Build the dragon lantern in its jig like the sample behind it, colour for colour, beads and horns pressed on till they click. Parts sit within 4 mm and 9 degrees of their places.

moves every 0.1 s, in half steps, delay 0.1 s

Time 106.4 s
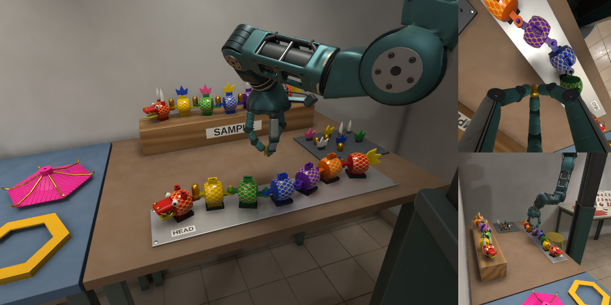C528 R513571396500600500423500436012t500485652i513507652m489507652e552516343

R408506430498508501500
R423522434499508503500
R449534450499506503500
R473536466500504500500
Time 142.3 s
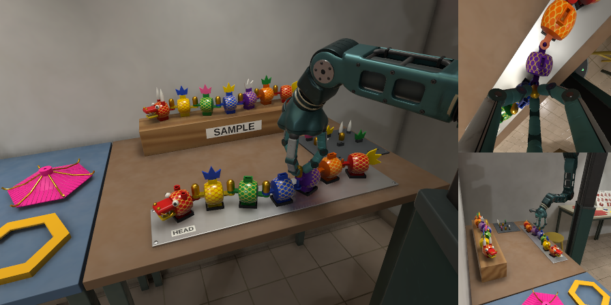C528 R532577381500600500542500409012t500486652i513507652m487507652e580517314

R500500500
hold
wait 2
R501506502502500499500t500522487i472485479m528484479
R500512504t500526483i468482473m532481473
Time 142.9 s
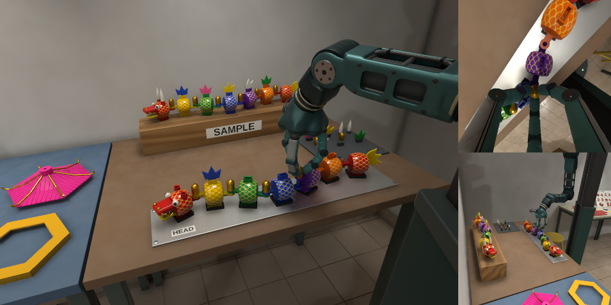C528 R532578381500600500542500409012t500486652i513507652m487507652e580517314

R499518503i467482473m533481473
R500522500t500526483
R500522500500500504500m533481473
R498520501499500507500
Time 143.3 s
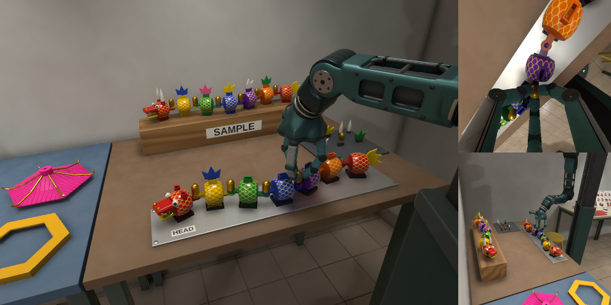C528 R532582381500600500542500409011t500487651i512507651m488507651e580517314

R497518499496500510500
R494522496496500512500
R491528495497502508500
R487532495
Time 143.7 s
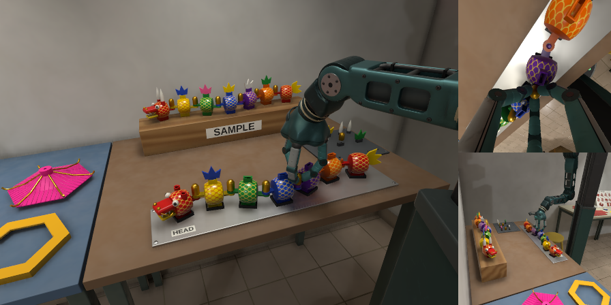C528 R532583382493600499542503409011t500487651i512507651m488507651e579517313

hold
hold
R490520498498500494500
R493508499500500489500
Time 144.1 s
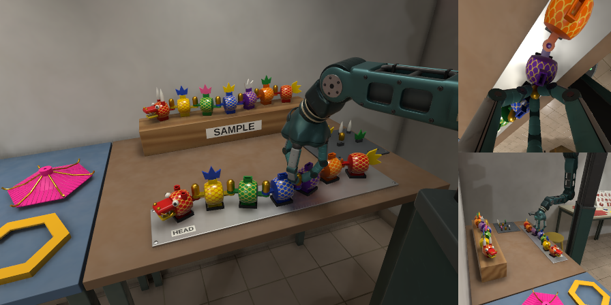C528 R532583381493600499542503409010t500487651i512507650m488507651e579517313

R497498499502502488500
R500492500501502491500
R500492500502500495500
hold
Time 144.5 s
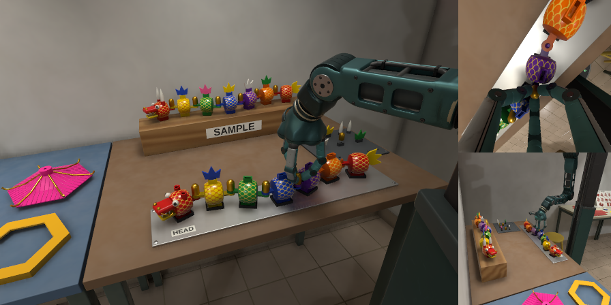C528 R531582382500600500542500409011t500487651i512507651m488507651e580517314

R502498499500500500500
hold
hold
R500504500t500520488i474485482m526485481
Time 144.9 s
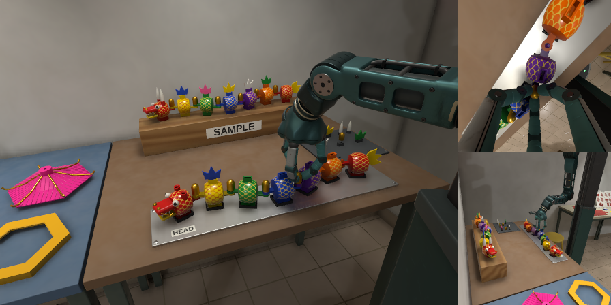C528 R532582381500600500542500409011t500487651i512507651m488507651e580517314

R500506500t500507497i491495495m510494495
R502506499t500499500i501500500m500500501
Rt500499500m499501500
Rt500499499i501501499
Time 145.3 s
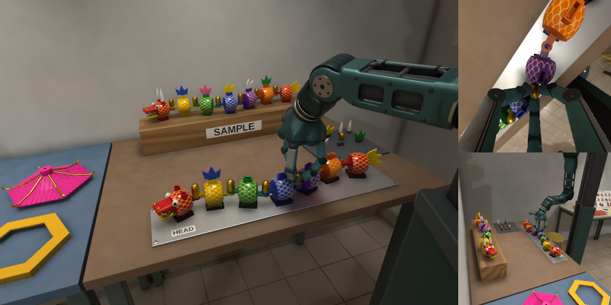C528 R532583381500600500542500409014t500485652i514508652m487508652e580517314

R500502500m499501499
hold
hold
R500478500
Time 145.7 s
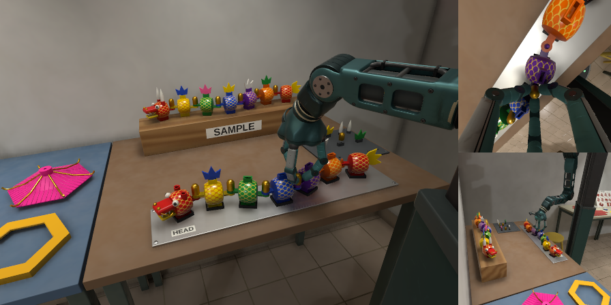C528 R532583381500600500542500409016t500484651i515508651m486508651e580517314

R500456500m499501501
R500444500
R500448500t500498501i501501501m499501501
R500466500t500497502m499501501
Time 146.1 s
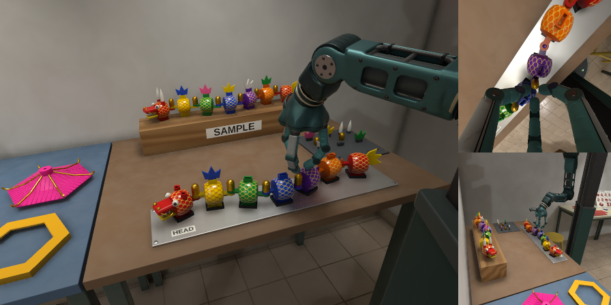C528 R532574381500600501542501409017t500484651i515508651m485509652e580517313

Ri502501502
hold
Rt500499500
B501500500
B510500501
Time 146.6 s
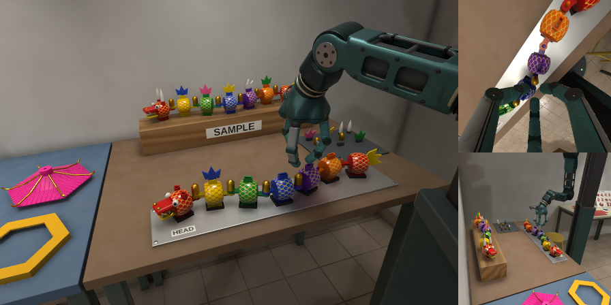C528 R532571381500600500542500409021t500481653i517510653m484509652e580517314

Rm499500500 B524500503
B537500505
B540500506
B532500505
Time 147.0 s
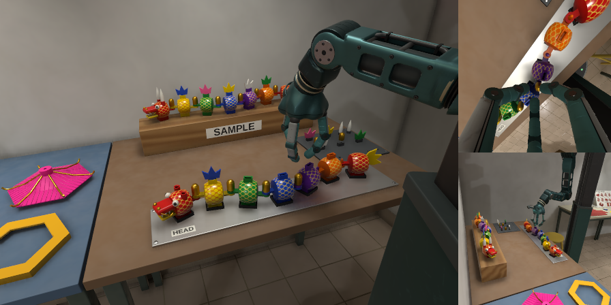C528 R533571389500600501542501409022t500481652i517510653m483510652e582517322

B516500502
R497496488
hold
hold
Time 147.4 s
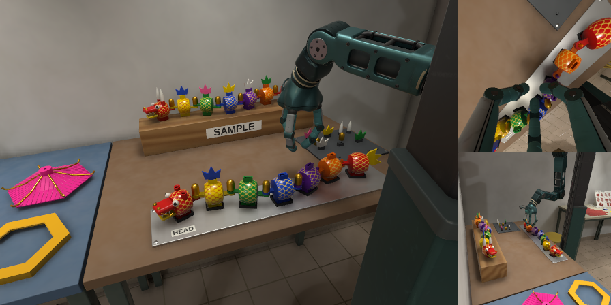C528 R534571400500600499543499410022t500481652i517510653m483510652e583517331

hold
hold
hold
hold
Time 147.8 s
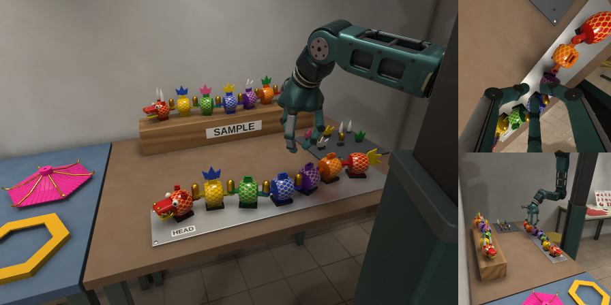C528 R534571398500600500543500410022t500481652i517510653m483510652e583517331

hold
R514502514502510499500t500498500i502501500m499501500
R534506540500522500500
R554512568500536500500
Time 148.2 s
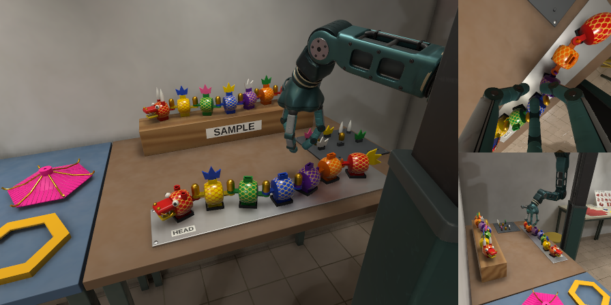C528 R535571399500600501541501409022t500480652i517510653m483510652e583517331

R570516586499548498500
R579516591501552497500
R581514592501552497500
R584514593501554497500
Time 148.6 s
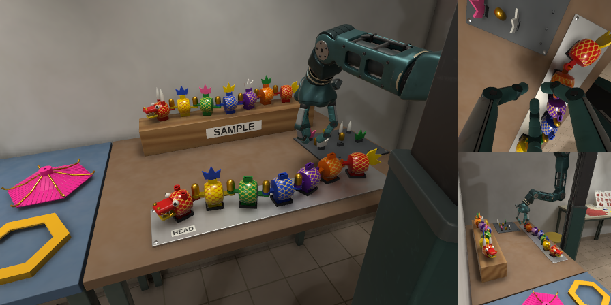C528 R549574415501600500510500400025t500479652i518511653m482510653e575519337

R584516593502554499500
R584516593502552499500
R584516593502552499500
R583516591502554499500
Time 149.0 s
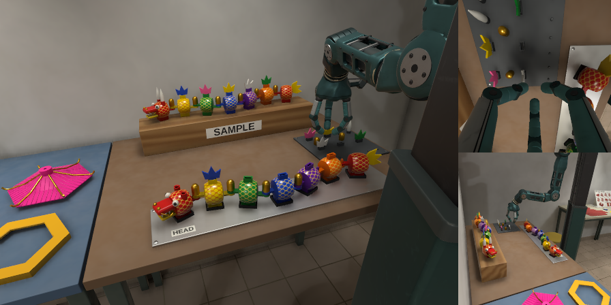C528 R567578435500600500471500404025t500479652i519511653m482510653e570519353

R578516584502552499500
R561512564502542499500
R542508543500530500500
R520504522499516498500
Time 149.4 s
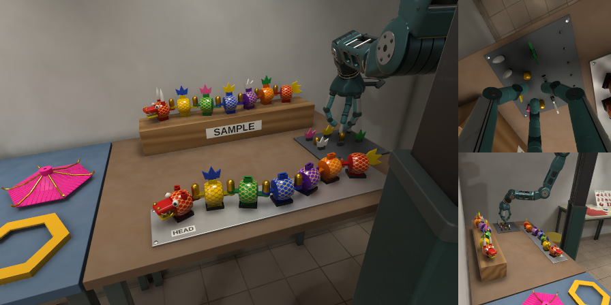C528 R583581452499600500439500421025t500479652i519511653m482510653e572515373

R505500507501506497500
hold
hold
hold
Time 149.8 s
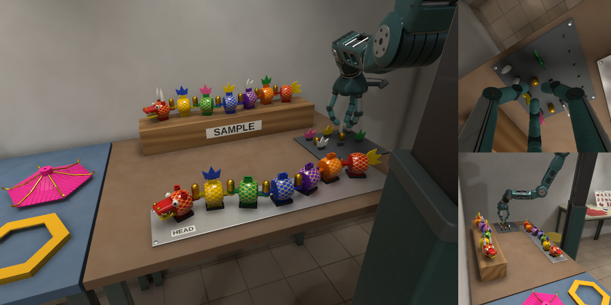C528 R585581455500600500433500426025t500479652i519511653m482510653e572513377

hold
hold
R500516500
R497532499
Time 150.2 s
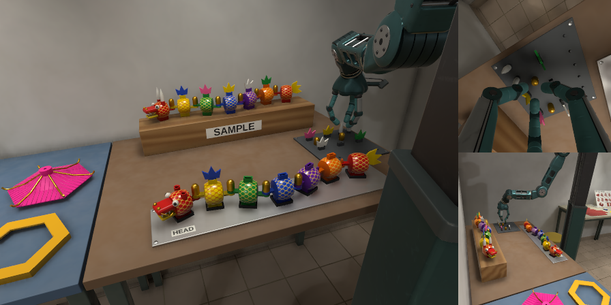C528 R585581455500600500433500426025t500479652i519511653m482510653e572513377

R497540499
R500538500
R500532500
R500522500
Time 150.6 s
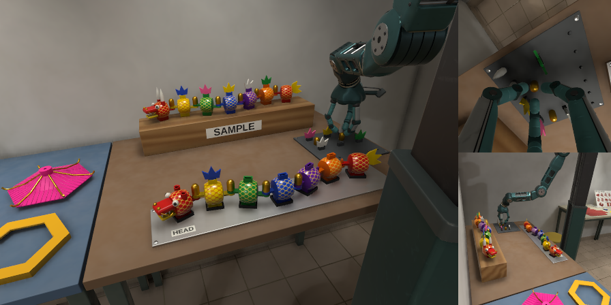C528 R585589455500600500433500426025t500479652i519511653m482510653e572512379

hold
hold
R500500500
hold
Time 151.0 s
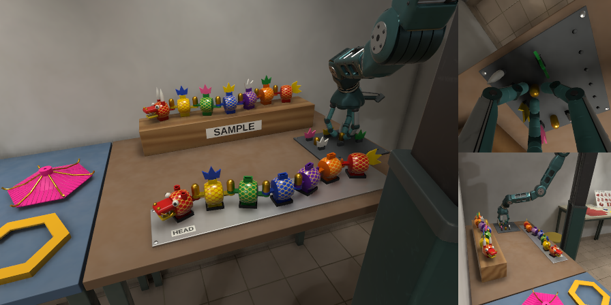C528 R585592455500600500433500426025t500479652i519511653m482510653e572512380

Rt500503500i497498500m503499500
R500500500t500505500i495497500m504497500
Rt500505500
Rt500505500i495497500m505497500
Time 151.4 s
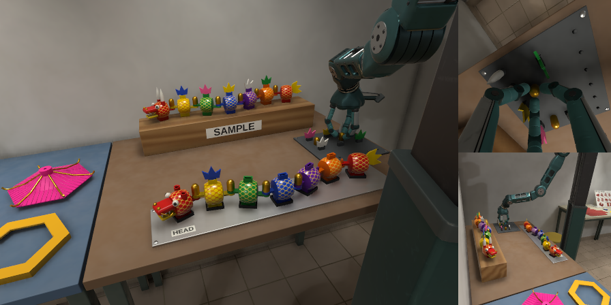C528 R585592455500600500433500426019t500482652i516509653m485509653e572512380

Rt500505500i495497500m505497500
Rt500501499i498499499m501499499
Rt500506497i491495495m509495495
Rt500512493i484490489m516491489
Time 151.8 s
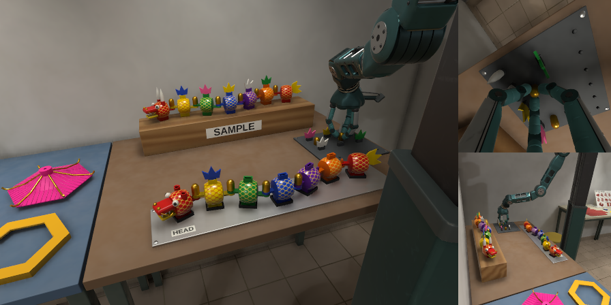C528 R585592455500600500433500426015t500484653i514508653m486508653e572512380

Rt500516491i479488486m520488486
Rm519489487
Rm519489488
hold
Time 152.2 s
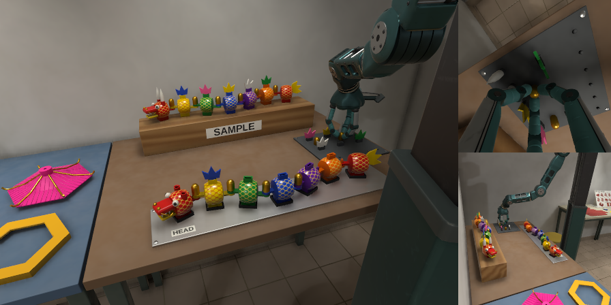C528 R585592455500600500433500426012t500485652i512507652m488507652e572512380

hold
R500482500
R496464495500498500500
R482458473500496500500
R463460448500494500500
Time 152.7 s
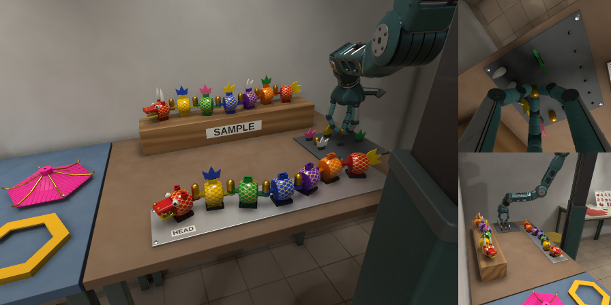C528 R584587454500600500434500425012t500485652i512507652m488507652e572513378

R446460427499492498500
R436456414497492499500
R431456407498492501500
R430460405498490501500
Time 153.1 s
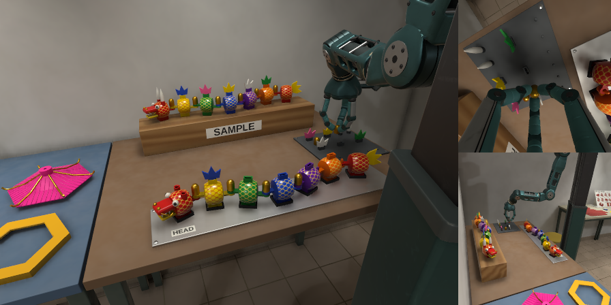C528 R572578438501600500438501422012t500485652i512507652m488507652e570518361

R430466405498488501500
R430470404498490501500
R430478399498490501500
R434490398499488503500
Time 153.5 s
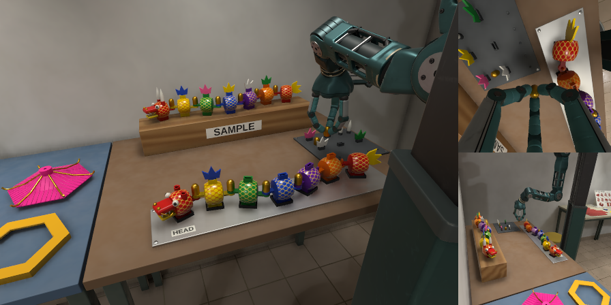C528 R558570417501600500444501417012t500485652i512507652m488507652e572519344

R447512403499486503500
R460530415497488503500
R478540437499492503500
R490538461499494503500
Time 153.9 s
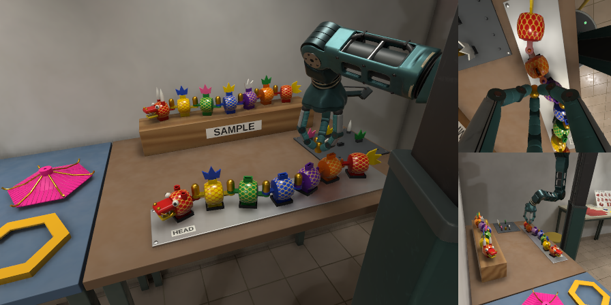C528 R547573398500600500452501412012t500485652i512507652m488507652e581518334

R496522480498496501500
R498508494
hold
hold
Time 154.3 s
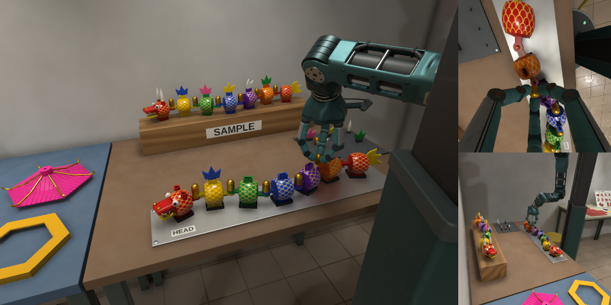C528 R547578394500600500454500411012t500485652i512507652m488507652e585517332

R500500500
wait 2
R502506499t500522487i473483479m526484481
R504512498t500527483i468480472m531481474
R502518499i467480472m532481474
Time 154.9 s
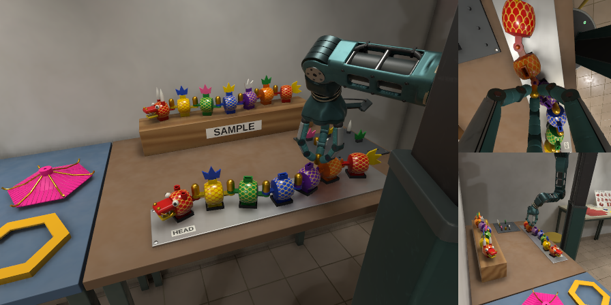C528 R547578394500600500454500411012t500486652i512507652m488507652e585517332

R500522500501500502500i468480472
R497520499498500505500i468480473
R499518498494500507500
R497518499492500508500
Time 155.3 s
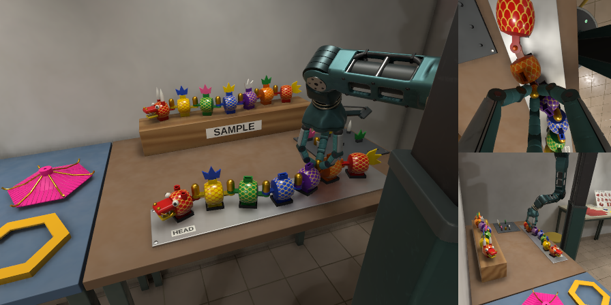C528 R547582394498600499454499411011t500486652i512507652m488507651e585517331

R494520496493500509500
R492526492494500507500t500527483m532481473
R489530489
R489530489
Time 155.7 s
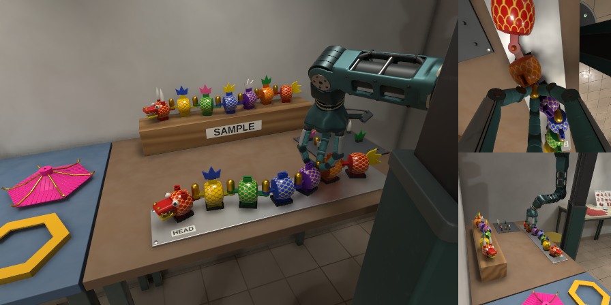C528 R547583394493600496454494412010t500486651i512507651m489507651e583517331

hold
R492518492498500496500
R496506495503500492500
R497498497505500491500
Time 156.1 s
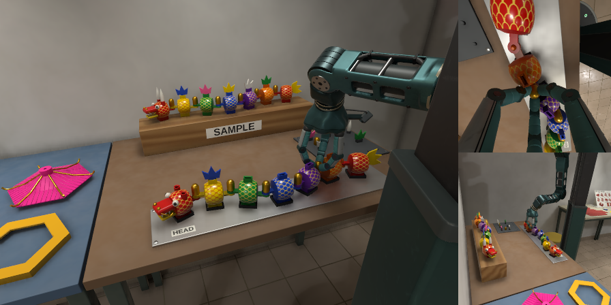C528 R547583394495600497454495412010t500486651i512507651m489506651e584517331

R499490498504500494500
R500490500
hold
hold
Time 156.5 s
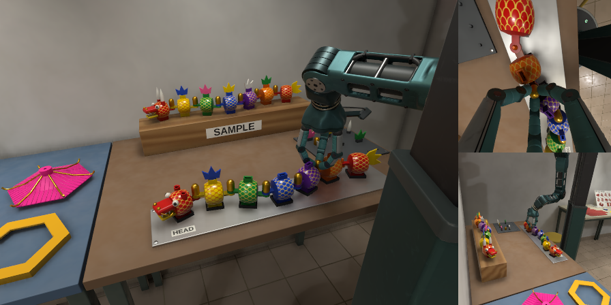C528 R547582394499600500454500411011t500486651i512507651m489507651e585517331

hold
hold
hold
hold
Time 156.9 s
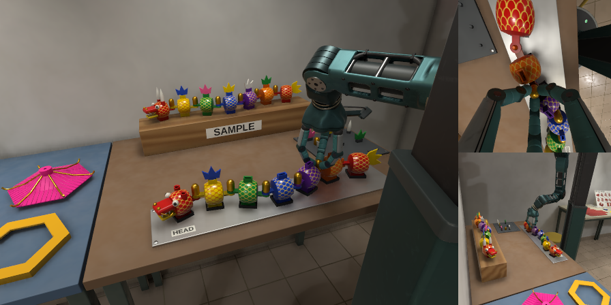C528 R547582394499600500454500411011t500486651i512507651m489507651e585517332

R502504499t500521488i474485481m526485481
R502508499t500507497i490494495m510494495
Rt500499500i500500501m499500500
Rt500499500i501500500
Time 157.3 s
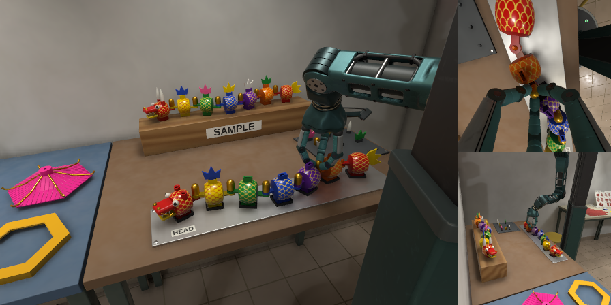C528 R547583394499600500454500411012t500485652i512507652m488507652e585517331

Rt500499499i501501499m499501499
Rt500499500
Rt500499500
Rt500499500
R500498500m499501501
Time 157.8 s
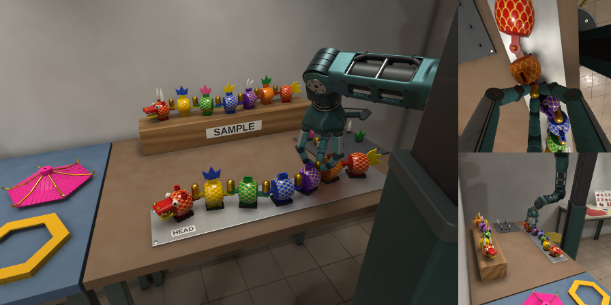C528 R547583394499600500453499411016t500483652i515508652m487508651e585517331

R500480500
R502462504t500499500
R509452516499502498500i501500500m499501500
R519452535499506498500i502501500m498501500
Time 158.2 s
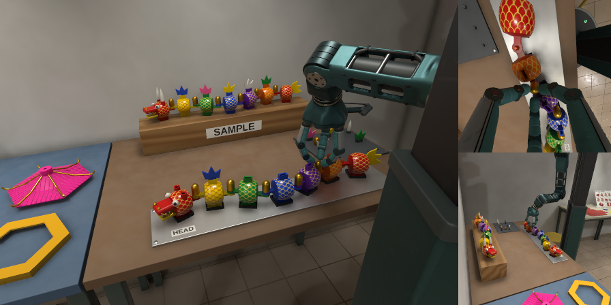C528 R547577395499600500453500412017t500482651i514508651m486508652e584517331

R536458565499510498500t500499501i502501501
R553468591498510496500m498501501
R563482604500510496500t500499501
R568496606501512497500
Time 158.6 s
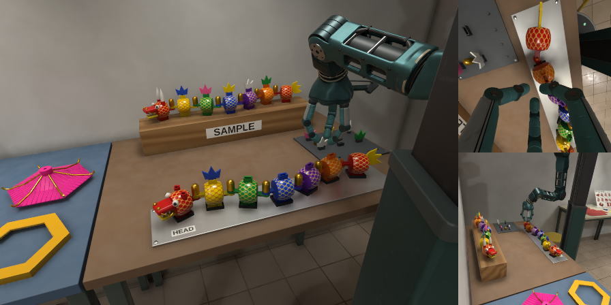C528 R554570407500600499448499414021t500481652i516509652m484509652e577518335

R570504607501512497500
R572510606501510497500
R571512605502508499500
R571514605502508499500
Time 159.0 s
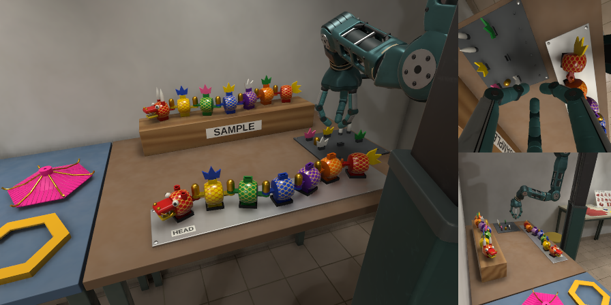C528 R569570430501600498442500419022t500481652i516510652m483510653e570519352

R571518605504508498500
R571522603502508499500
R568528597503508501500
R564530592503508501500
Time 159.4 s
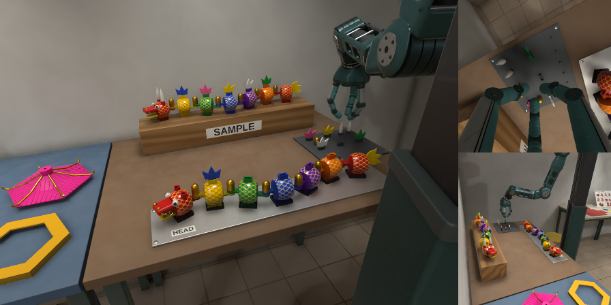C528 R585574452501600499437500422022t500481653i516509652m483510653e572515373

R548530569503506501500
R529526544503504501500
R513516521
hold
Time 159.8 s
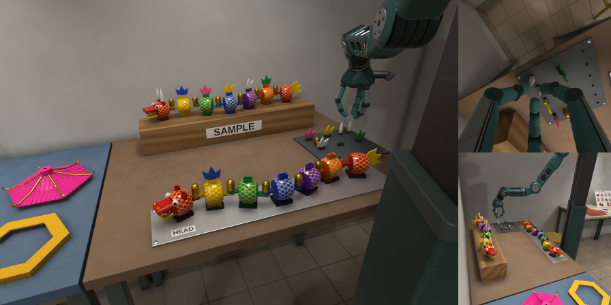C528 R596580467500600499433499426022t500481653i516509652m483510653e577506390

hold
hold
R500502500
hold
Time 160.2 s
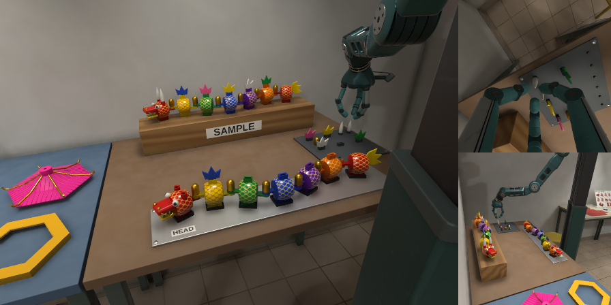C528 R596580468500600500433500426022t500481653i516509652m483510653e577505391

hold
hold
R499520498
R498542496
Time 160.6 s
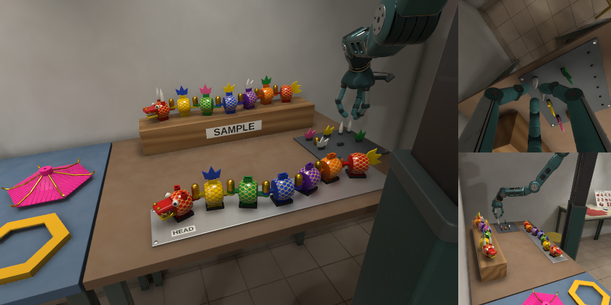C528 R596581468500600500433500426022t500481653i516509652m483510653e577505391

R499542498
R500530500
R500516500
hold
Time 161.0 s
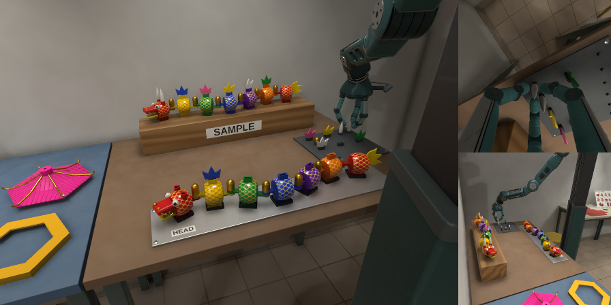C528 R596589467500600500433500426022t500481653i516509652m483510653e577503395

hold
hold
Rt500503500i498499500m503498500
Rt500505500i496498500m505497500
Rt500505500
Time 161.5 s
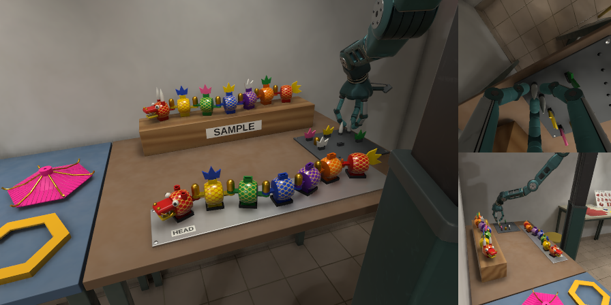C528 R596589467500600500433500426021t500481653i516509652m483510653e577503395

Rt500505500i496498500m505497500
Rt500505500i496498500m505497500
Rt500505500i496498500m505497500
Rt500505500i496497500m505497500
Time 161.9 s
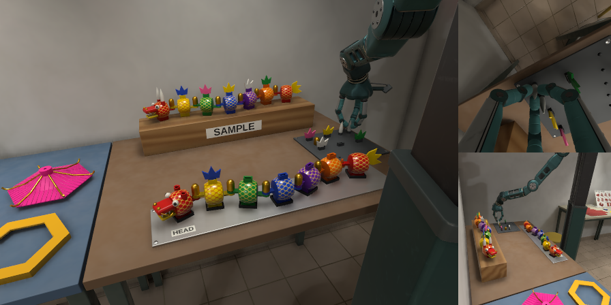C528 R596589467500600500433500426009t500488653i512507652m489506653e577503395

Rt500504498i494497497m506496496
Rt500512493i484491490m516491489
R500502500498500501500t500519487i476486481m525486480
Rt500521487i475485480m526485479
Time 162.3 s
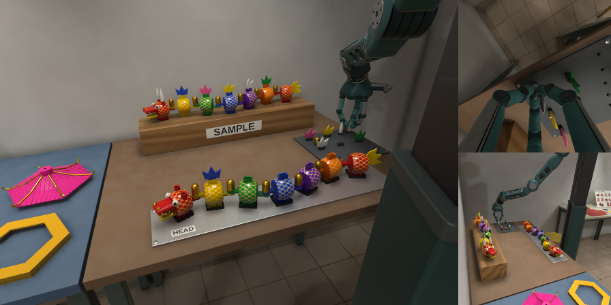C528 R596589467500600500433500426005t500490653i510506653m491505653e577503395

Rt500519488
Rm525486480
hold
hold
R500480500
